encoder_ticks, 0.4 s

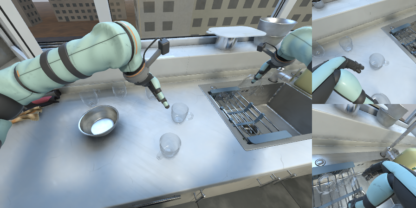R joints 85 69 -54 60 97 -92 86, 678 -449 165, 3 25 -97, 70 -69 -16, 58, tips 13 5 105, 18 75 105, 4 75 105. L joints 96 46 -53 106 117 -100 136, 480 -24 215, -34 -56 -76, -87 -11 47, 81, tips 12 11 103, 18 -88 105, 3 -89 106. Torso joints 175. Base. Head 0 32. Camera 197 -2 475, 72 0 -70, 0 -100 0
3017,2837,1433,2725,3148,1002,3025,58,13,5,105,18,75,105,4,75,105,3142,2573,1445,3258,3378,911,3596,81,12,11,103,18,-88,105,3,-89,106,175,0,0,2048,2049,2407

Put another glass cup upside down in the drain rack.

2994,2790,1371,2685,2985,1045,3043,43,16,39,99,17,52,103,4,64,104,3195,2530,1378,3338,3319,836,3630,81,13,11,103,18,-89,105,3,-89,106,176,0,0,2048,2050,2408
